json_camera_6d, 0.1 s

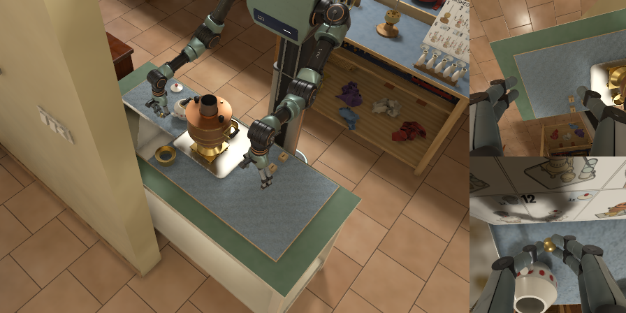R -365 -212 2137, -4 60 80, -77 -53 36, 10, tips 0 -13 145, 12 13 146, -12 14 148. L 77 68 1565, -4 61 79, -57 -66 49, 92, tips 0 55 145, 12 -55 146, -12 -54 147. Base. Camera 1664, 4 -61 -80
{"right": {"position": [-0.365, -0.212, 2.137], "rotation": [-0.641, 0.597, -0.482, -0.767, -0.529, 0.364], "gripper": 0.010, "thumb": [0.000, -0.013, 0.145], "index": [0.012, 0.013, 0.146], "middle": [-0.012, 0.014, 0.148]}, "left": {"position": [0.077, 0.068, 1.565], "rotation": [-0.822, 0.432, -0.372, -0.569, -0.662, 0.488], "gripper": 0.092, "thumb": [0.000, 0.055, 0.145], "index": [0.012, -0.055, 0.146], "middle": [-0.012, -0.054, 0.147]}, "base": [0.000, 0.000, 0.000]}

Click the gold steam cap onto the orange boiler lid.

{"right": {"position": [-0.367, -0.228, 2.113], "rotation": [-0.641, 0.599, -0.480, -0.767, -0.529, 0.364], "gripper": 0.000, "thumb": [0.000, -0.002, 0.141], "index": [0.012, 0.007, 0.144], "middle": [-0.012, 0.003, 0.144]}, "left": {"position": [0.077, 0.068, 1.565], "rotation": [-0.822, 0.432, -0.372, -0.569, -0.662, 0.488], "gripper": 0.092, "thumb": [0.000, 0.056, 0.145], "index": [0.012, -0.055, 0.146], "middle": [-0.012, -0.055, 0.147]}, "base": [0.000, 0.000, 0.000]}
